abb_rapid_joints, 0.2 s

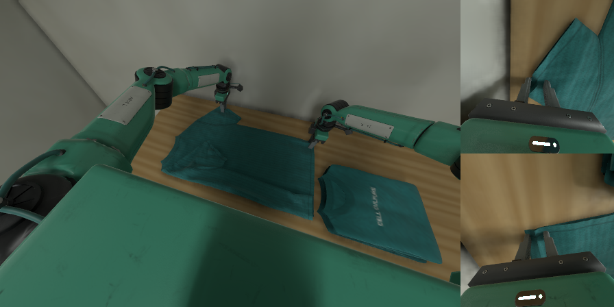R joints 84 31 -110 74 -89 67 -46, 682 -217 14, -1 -1 -100, -100 0 1, 27. L joints 80 21 -106 39 100 -70 -72, 788 283 14, 0 0 -100, -100 1 0, 27. Torso joints 656. Base. Head 18 57. Camera 122 22 633, 51 17 -84, 31 -95 0
T_ROB_R: MoveAbsJ [84.1,30.7,-109.9,74.1,-88.8,66.9,-45.7], vmax, fine, tool0;
T_ROB_R: g_MoveTo 26.9;
T_ROB_L: MoveAbsJ [80.3,20.6,-106.3,39.1,99.5,-70.3,-72.4], vmax, fine, tool0;
T_ROB_L: g_MoveTo 27.0;
Set_torso [655.5];
Set_base [0.0,0.0,0.0];
Set_head [18.3,57.1];

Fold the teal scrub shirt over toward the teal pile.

T_ROB_R: MoveAbsJ [83.9,30.8,-110.1,74.3,-89.0,66.7,-45.5], vmax, fine, tool0;
T_ROB_R: g_MoveTo 22.8;
T_ROB_L: MoveAbsJ [80.0,20.7,-106.2,39.1,99.7,-70.5,-72.6], vmax, fine, tool0;
T_ROB_L: g_MoveTo 23.1;
Set_base [0.1,0.0,0.0];
